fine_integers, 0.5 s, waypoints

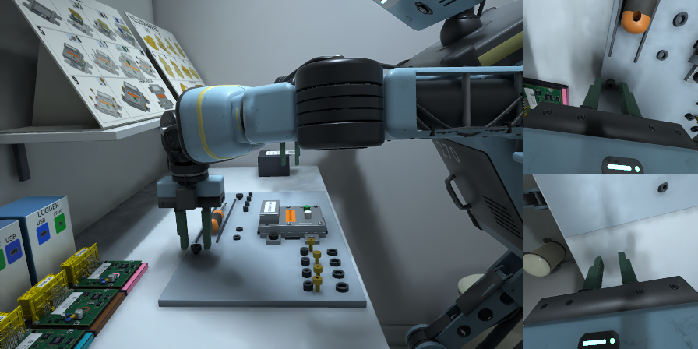R 453 -312 93, 1 0 -100, 100 2 1, 28. L 629 134 35, 0 0 -100, -100 -1 0, 32. Base. Camera 451 759 308, 8 -97 -23, -100 -7 -4
45311,-31230,9335,21957,22363,97,2781,62876,13408,3493,22299,-22121,25,3154,0,0,0

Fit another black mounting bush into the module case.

45313,-31207,9336,21957,22364,97,2781,62892,13435,3170,22306,-22122,20,0,-7,6,2
